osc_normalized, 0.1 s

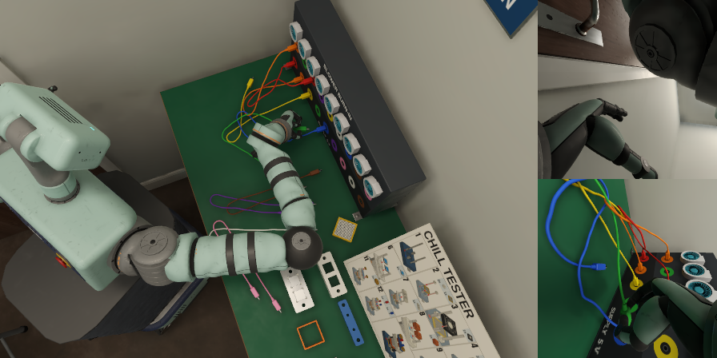R 620 -250 871, 40 -50 -76, 78 63 0, 3, tips 14 27 91, 15 48 93, 5 38 53. L 238 229 1001, 48 -50 72, -5 -83 -55, 81, tips 13 10 103, 18 -89 104, 3 -90 105. Base. Camera 187 -480 1875, 24 20 -95, 63 -78 0

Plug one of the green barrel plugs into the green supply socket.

[0.070, 0.040, -0.024, -0.006, 0.003, 0.161, 0.99, 0.000, 0.000, 0.000, 0.000, 0.000, 0.000, 0.000, 0.000, 0.000, 0.002, -0.002, 0.000, 0.000, 0.000, 0.000, -1.00, 0.000, 0.000, 0.000, 0.000, 0.000, 0.000, 0.000, 0.000, 0.000, 0.000, 0.000, 0.000]
